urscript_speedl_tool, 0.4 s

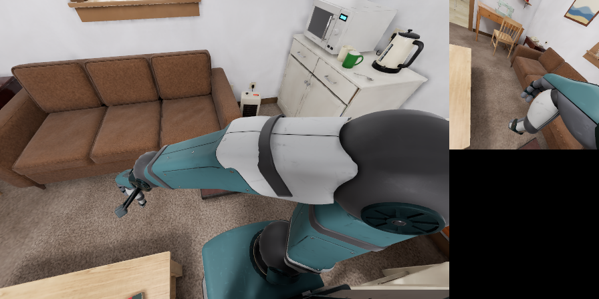R -276 499 219, -13 98 -14, -81 -3 58, 53, tips 15 13 124, 21 81 125, 4 81 125. Base. Head -13 51. Camera 652, 0 77 63, 100 0 0

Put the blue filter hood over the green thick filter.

speedl(in_tool([0.000, 0.000, 0.000, 0.00, 0.00, 0.00]), a=5)
rq_move(112)
set_thumb([0.000, 0.000, 0.000])
set_index([0.000, 0.000, 0.000])
set_middle([0.000, 0.000, 0.000])
set_base([0.008, 0.000, 0.123])
set_head([0.00, 0.00])
